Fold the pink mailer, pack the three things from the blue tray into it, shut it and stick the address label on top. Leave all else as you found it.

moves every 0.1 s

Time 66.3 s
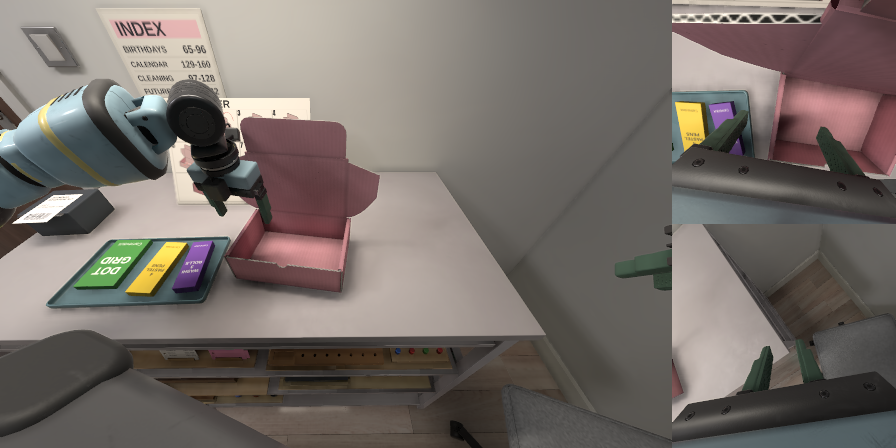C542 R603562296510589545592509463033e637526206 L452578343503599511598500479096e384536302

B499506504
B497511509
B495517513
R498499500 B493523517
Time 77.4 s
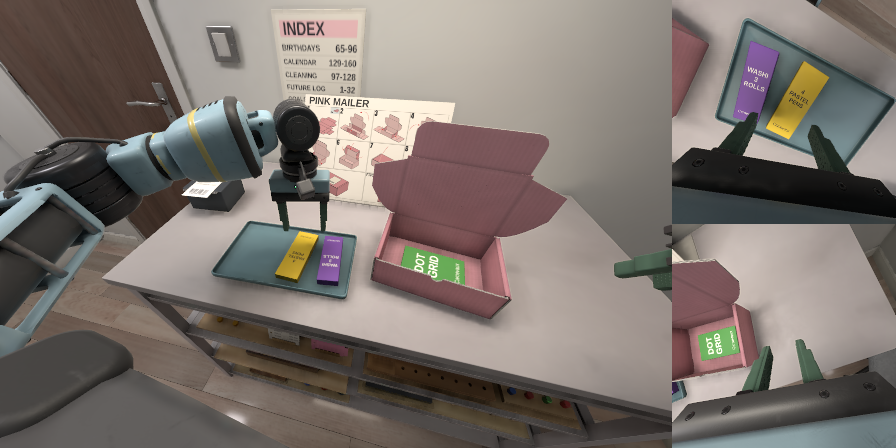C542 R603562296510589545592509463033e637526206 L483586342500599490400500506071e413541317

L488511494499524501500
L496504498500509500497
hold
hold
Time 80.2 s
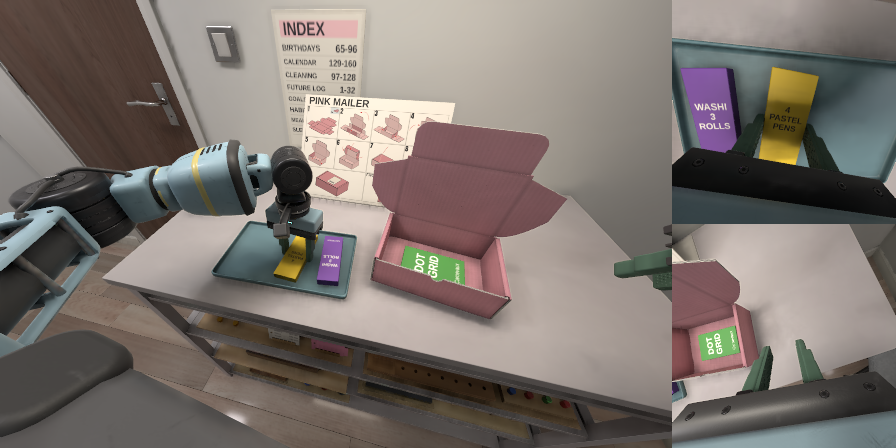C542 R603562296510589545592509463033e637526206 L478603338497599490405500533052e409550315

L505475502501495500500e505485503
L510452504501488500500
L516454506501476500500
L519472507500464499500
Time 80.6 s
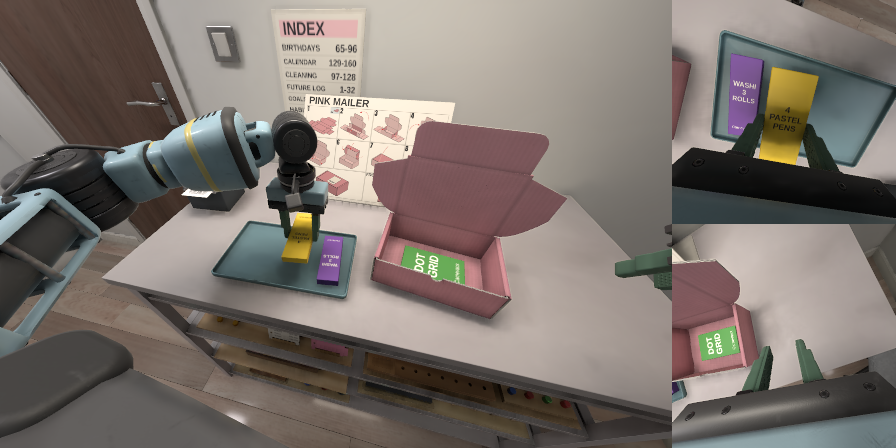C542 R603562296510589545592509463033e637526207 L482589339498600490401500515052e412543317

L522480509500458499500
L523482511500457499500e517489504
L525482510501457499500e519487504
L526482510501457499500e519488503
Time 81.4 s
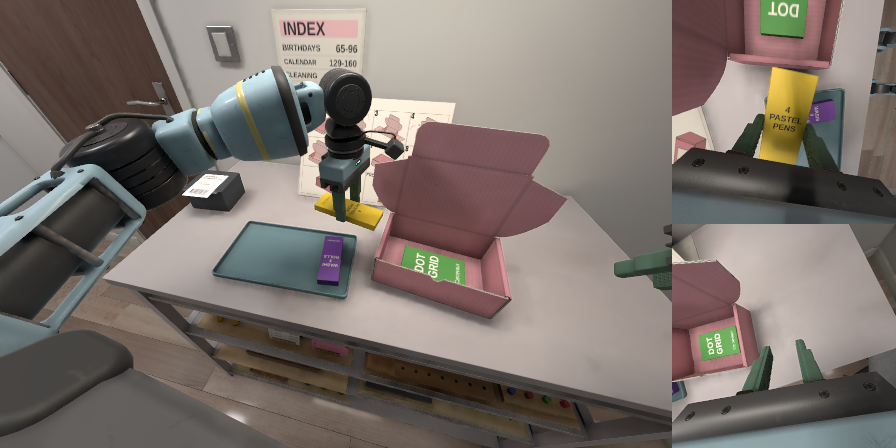C542 R603562296510589545592509463033e637526206 L508575344509599495449500414052e433534320

L570502476500492499500e559496497
L569504475500494500500e562498492
L567501475501495499500e560495487
L562504476501495500500
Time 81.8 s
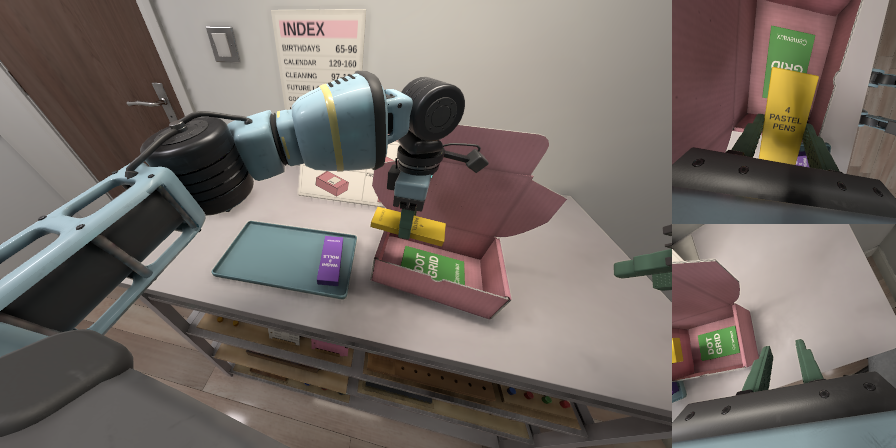C542 R603562296510589545592509463033e637526206 L537576334509599495459500409052e459533317

L551502481501496499500
L537502487501497499500
L518501494
L506500498
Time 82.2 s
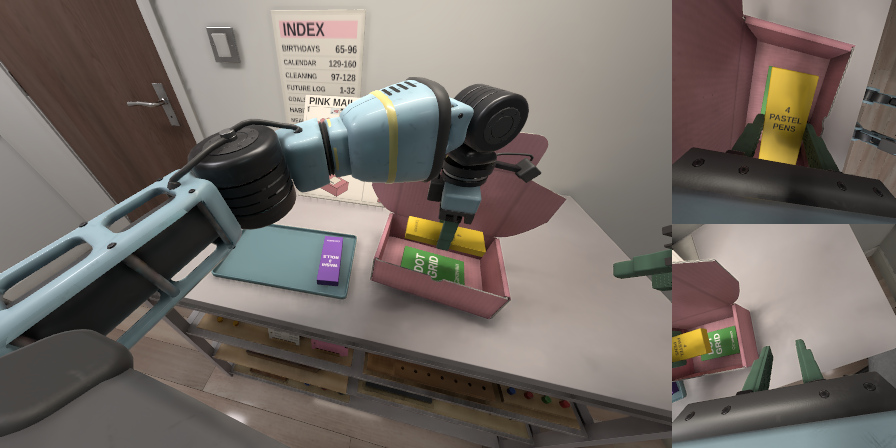C542 R603563296510589545592509463033e637526207 L554577328510599496463500407052e475533310

hold
hold
L503517502
L505534503
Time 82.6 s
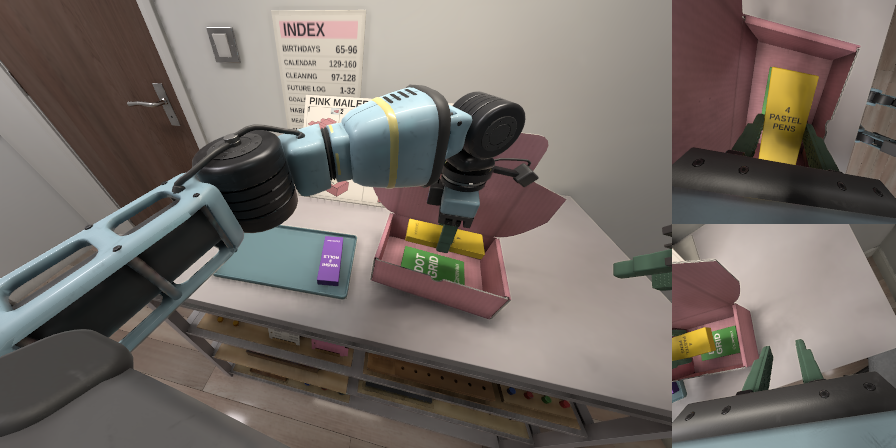C542 R603563296510589545592509463033e637526207 L555582328510599497463501407052e475534310

L504542502
L501538501e501518502
L500531500e498513501
L499522500
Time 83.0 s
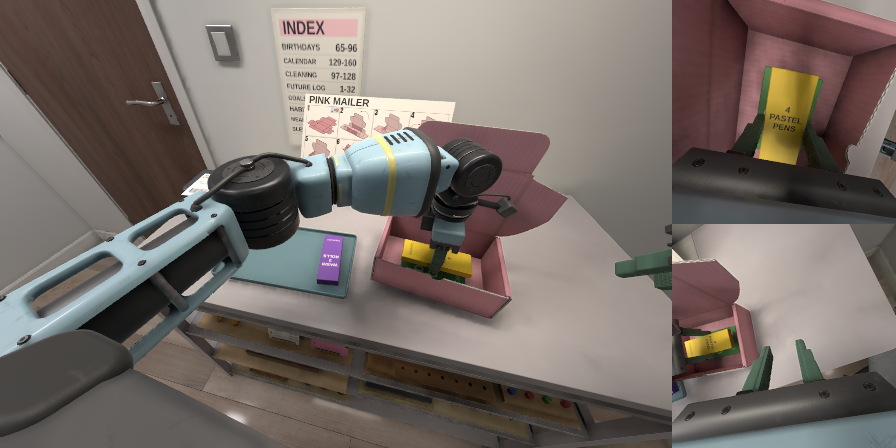C542 R603562296510589545592509463033e637526206 L555596328510599497463500407052e476542310

L500515500
L500513500
L500506500
L500502500500500500511
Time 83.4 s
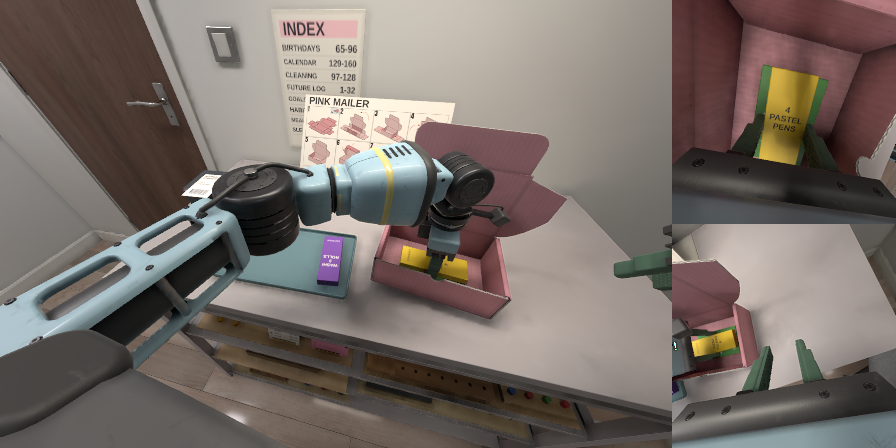C542 R603562296510589545592509463033e637526206 L555601328510599497463501407053e476545310

hold
hold
hold
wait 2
L497469500
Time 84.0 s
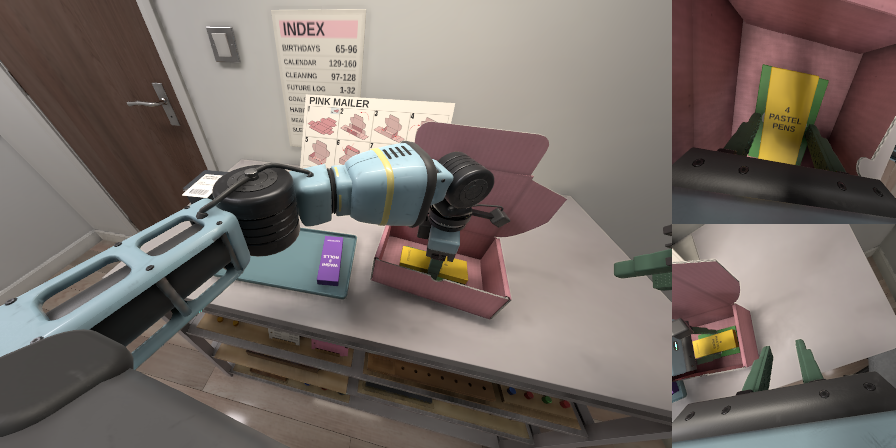C542 R603562296510589545592509463033e637526206 L555600328510599496463500407063e476545310

L491441502500501500497
L474438508500503500500e476467510
L455455514499506501500e459476515
L440474520499509501500e445488518
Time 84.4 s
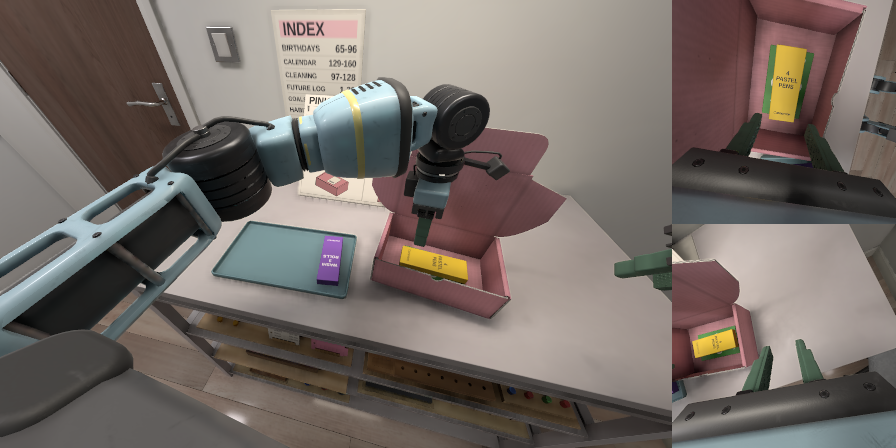C542 R603562296510589545592509463033e637526207 L542576333510599496457501410060e466533314

L432490523499511501500e440500517
L429498524499512501500e436503512
L429499524499512501500
L431499523499513500500
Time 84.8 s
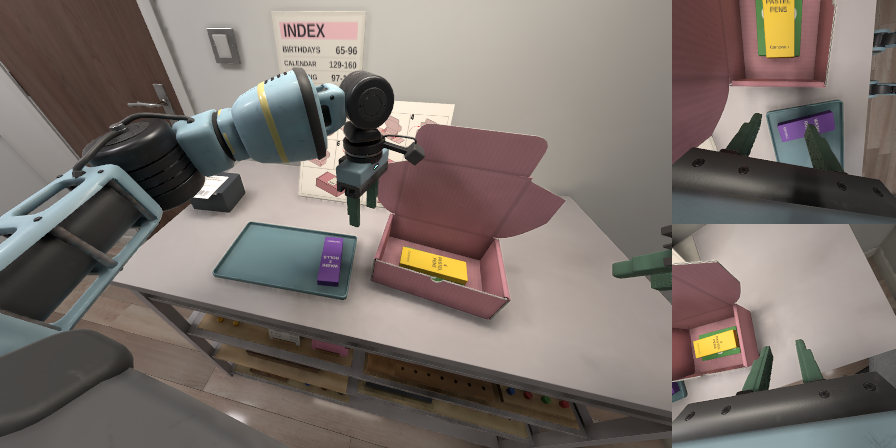C542 R603563296510589545592509463033e637526207 L512576343509599495442501419060e440534320

L435503519499516501500
L458509507499526501500
L483517493499537502500e487509499
L500522485499542502500e501508501
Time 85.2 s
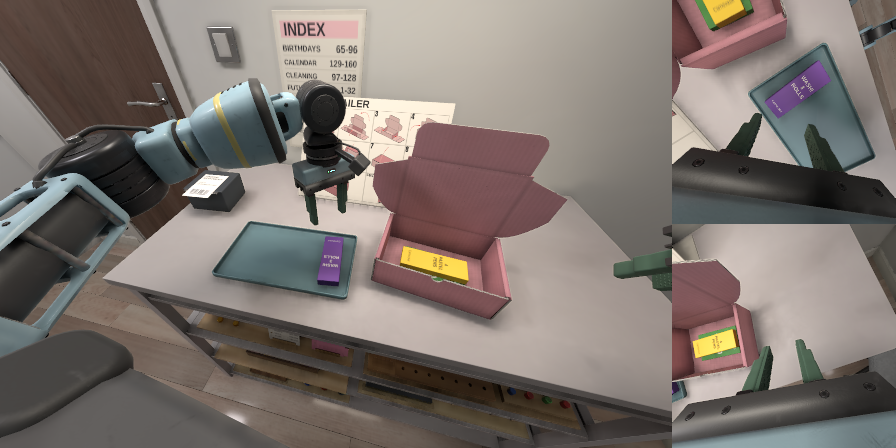C542 R603562296510589545592509463033e637526206 L497579344505599491413500451060e425537319

L504522482499543501500e503510501
L505522482499543500500e505510501
L504522483500540501500e503509500
L503514490500525501500
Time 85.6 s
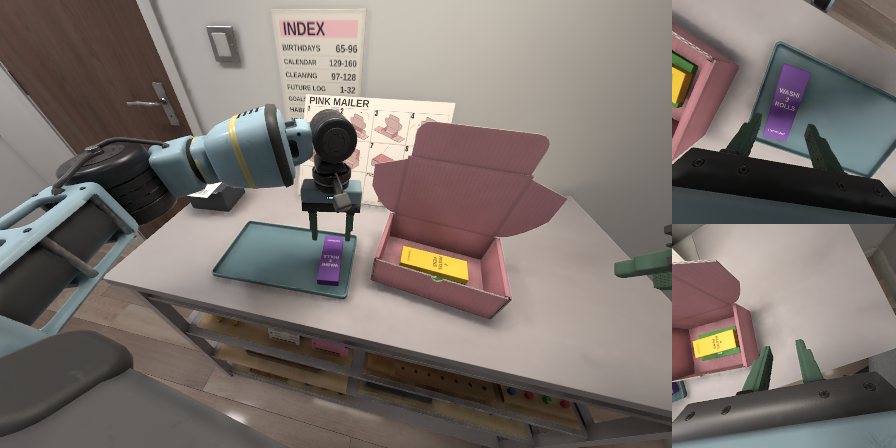C542 R603562296510589545592509463033e637526206 L499589337499599490400500507060e426542320

hold
L500500499
hold
L500502499500500500500
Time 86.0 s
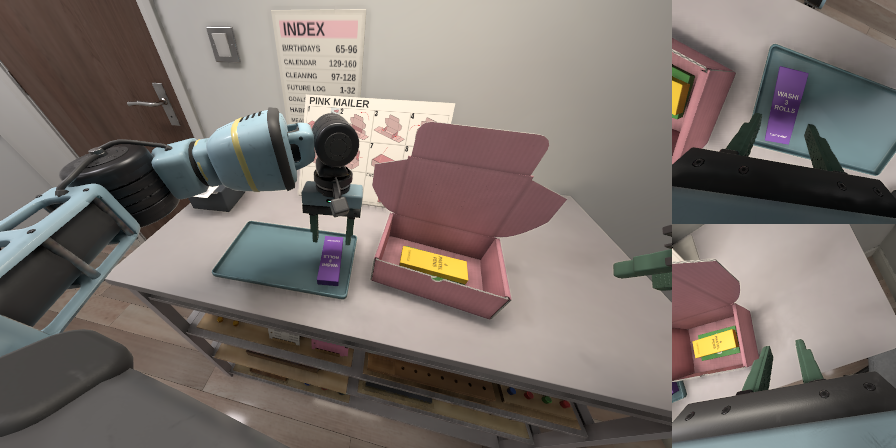C542 R603562296510589545592509463033e637526207 L499589336499599490401500510060e427542320

L499514496500502500500
L498526493500503500500
L498528494
L500524497
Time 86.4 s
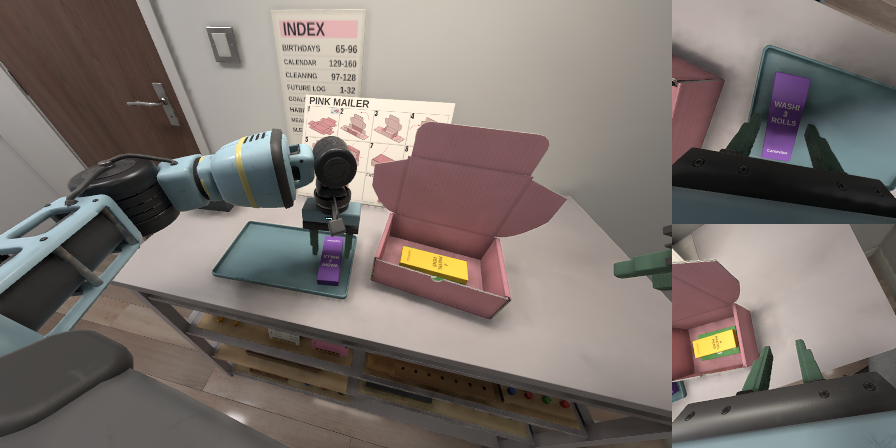C542 R603562296510589545592509463033e637526206 L498599334498599490401500513060e425547319

L500518500
L500513500
L500507500
L500503500
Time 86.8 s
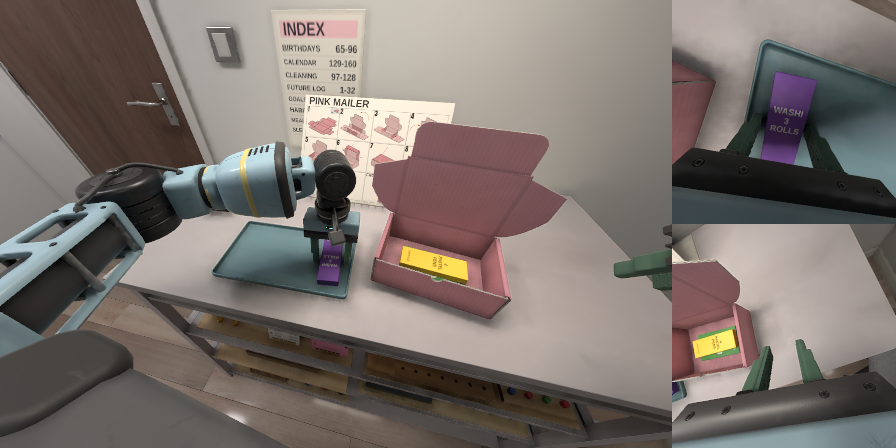C542 R603562296510589545592509463033e637526206 L498604334498599490401500513060e425550319

hold
L500500500500501500497
L500500500500501500496
hold
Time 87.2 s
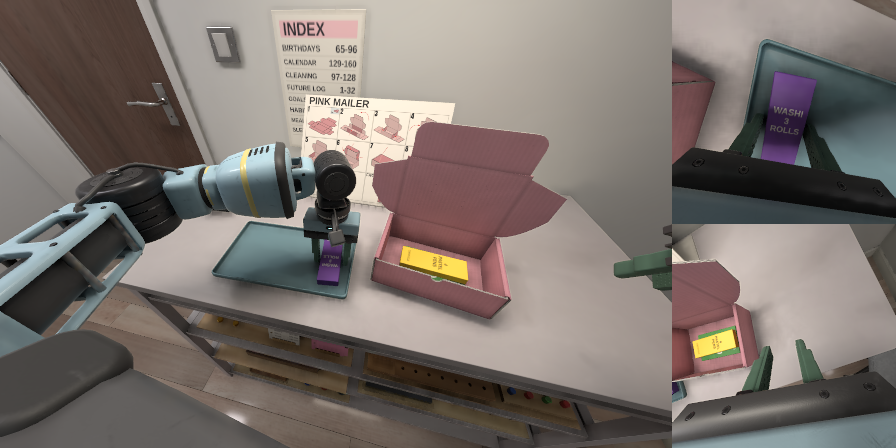C542 R603562296510589545592509463033e637526206 L498604334498599490401500513056e425550319

L500500500500500500497
hold
L500499500500500500497
hold
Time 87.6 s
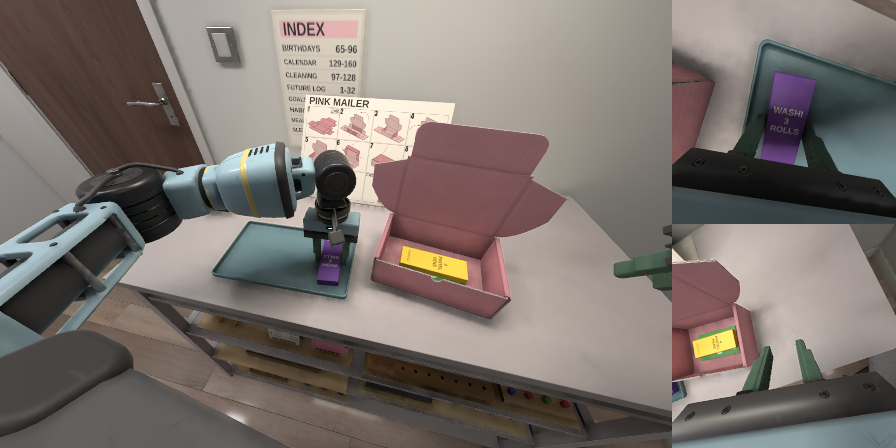C542 R603562296510589545592509463033e637526206 L498604334498599490401500513050e425550319

L500500500500500500497
hold
L500500500500500500497
hold
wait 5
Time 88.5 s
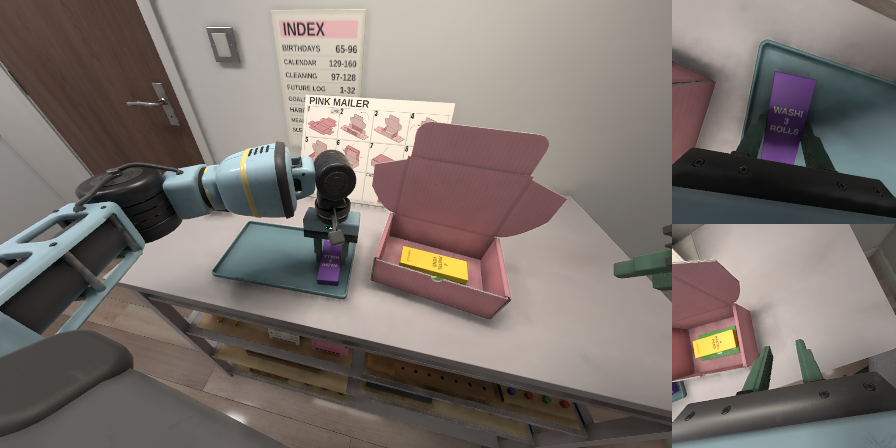C542 R603562296510589545592509463033e637526206 L498604334498599490401500513046e425550319

L503475502500496500500
L507452503500490499500e505475502
L512454505500478499500e509475502
L515471506500466500500e510484501
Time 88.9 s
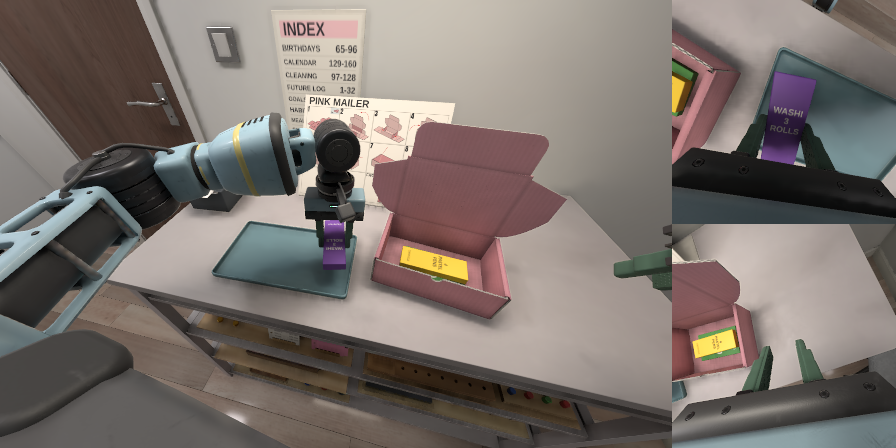C542 R603562296510589545592509463033e637526207 L501589335501599490400500497046e427542320

L517479508500460500500
L519480509501460499500
L520480508501460499500
L521481507501460499500e517488500
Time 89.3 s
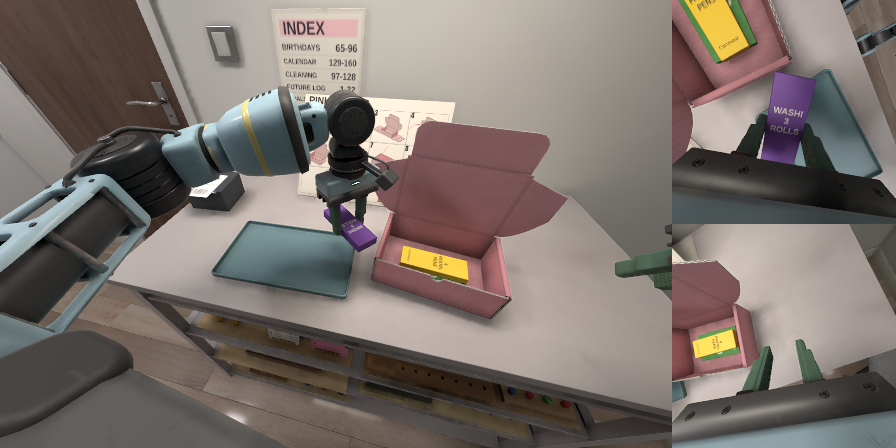C542 R603562296510589545592509463033e637526206 L509580339506599491419500442046e434538320

L528483504501463499500e523486499
L538487498501467499500e533488498
L552494489501478499500e544492495
L561502481500488500500e555497491
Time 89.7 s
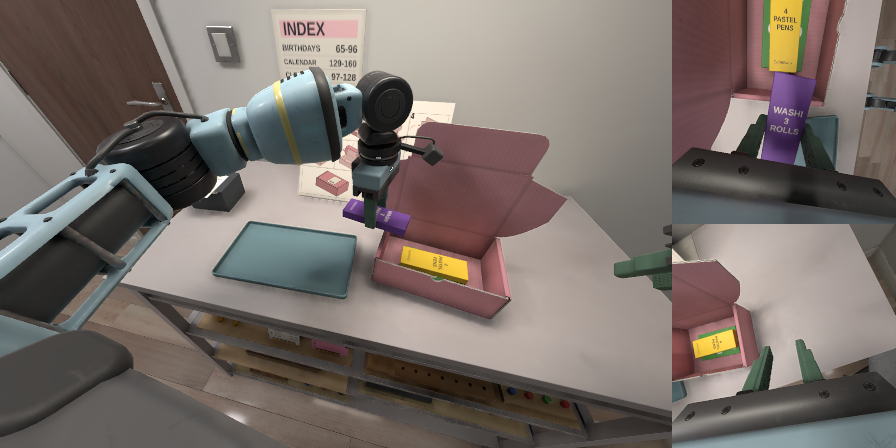C542 R603562296510589545592509463033e637526207 L525575338509599495453500412046e447533319

L563504478500493500500e557498486
L558504479501494500500
L547501483501496499500
L533504487500497499500
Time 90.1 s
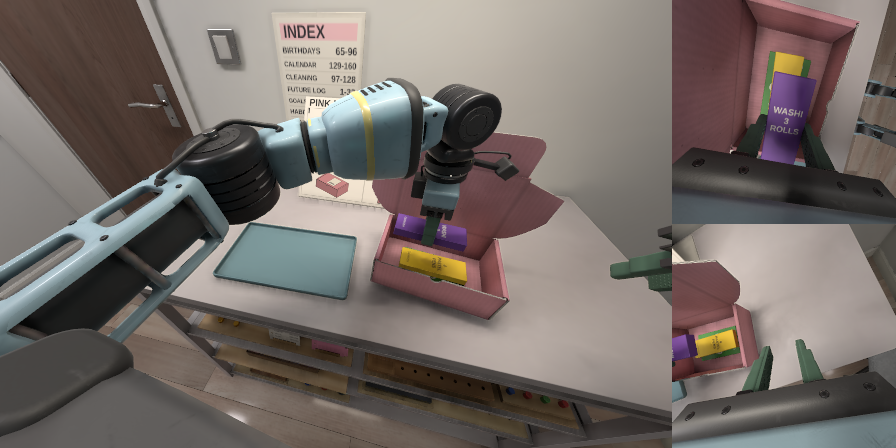C542 R603564297510589545592509463033e637527207 L549578329509599496461500408046e471534313

L517501494
L506501499
hold
L500500500
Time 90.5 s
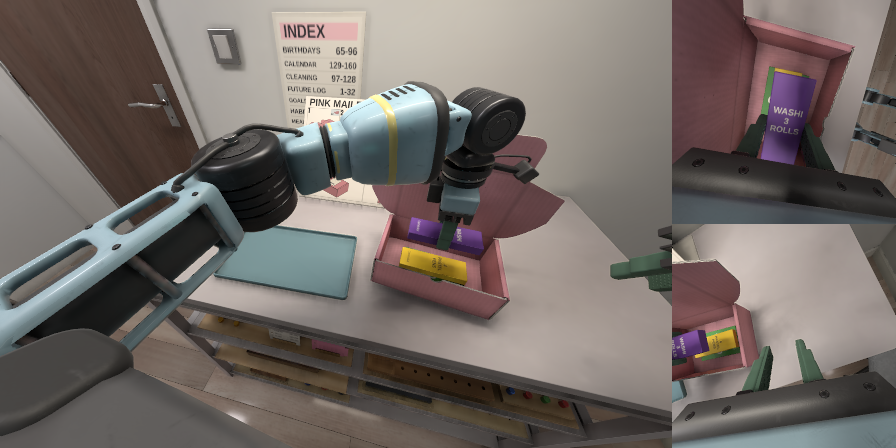C542 R603564297510589545592509463033e637526207 L554578328510599496463500407046e475534310

Re500505501 L500503500
L503520501
L505538502
L504540502
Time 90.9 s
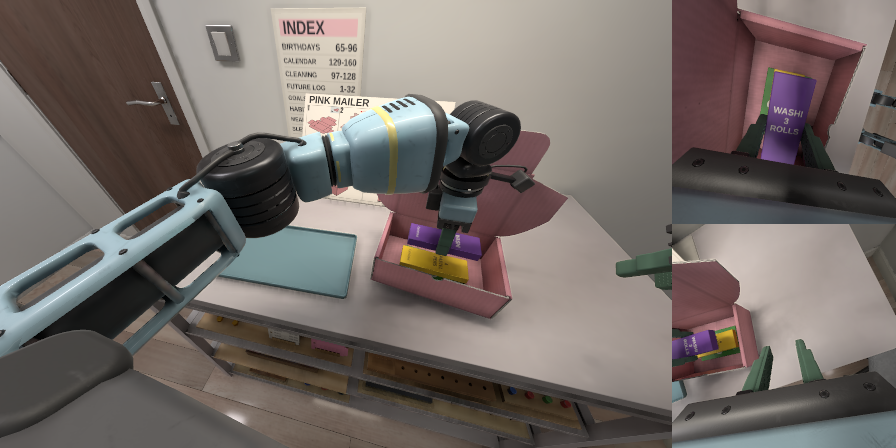C542 R603562296510589545592509463033e637526206 L555584328510599496463500407046e476538310

L501535501
L500525501
L500517500
L500508500
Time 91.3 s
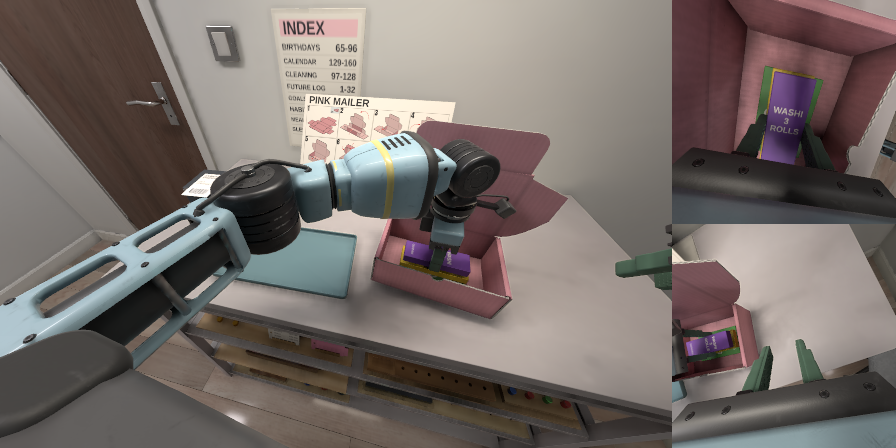C542 R603562296510589545592509463033e637526206 L555596328510599496463500407046e476545310

L500502500500500500511
hold
hold
hold
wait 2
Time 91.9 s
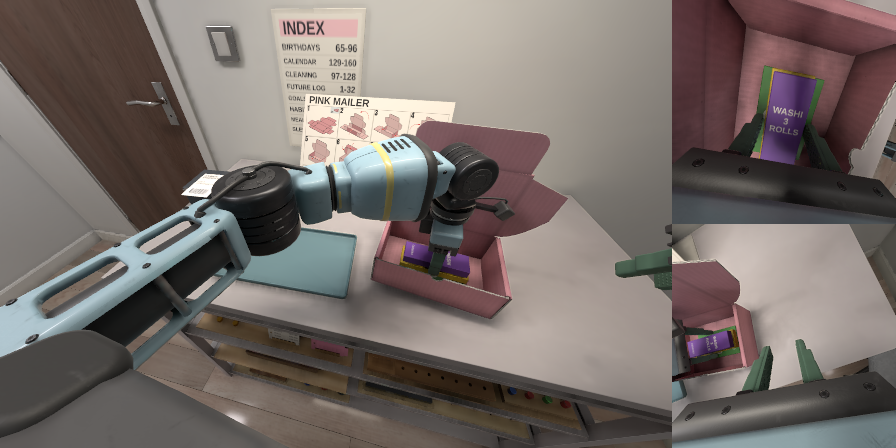C542 R603562296510589545592509463033e637526206 L555597328510599496463500407057e476545310

R500494507496513506500 L500494500
R500488514493525513500 L499485500e501488501
R499486518492530516500 L493464502
R499486517491531516500 L485445504500500499497
